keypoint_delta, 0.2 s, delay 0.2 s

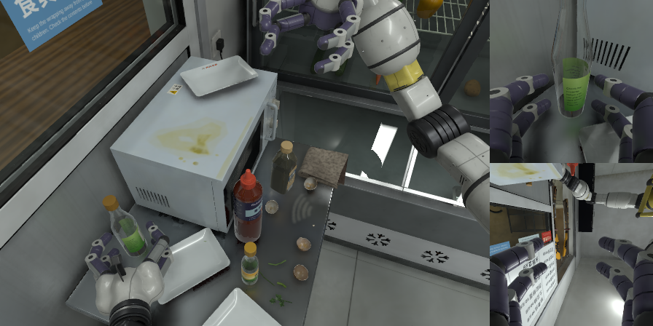R 106 350 636, -55 11 -83, 83 0 -55, 110, tips 30 -68 234, 29 68 234, -29 67 234, -29 -67 234. L -320 815 410, -29 36 89, 95 0 31, 90, tips 30 58 234, 29 -58 235, -29 -57 235, -29 57 235. Camera 871, 0 76 65, 100 0 0

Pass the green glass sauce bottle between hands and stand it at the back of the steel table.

R500500500496500502503500497t500501500i500501500m500500500r500500500 L509489473504499500496499498t500501500i500499500m500500500r500500500
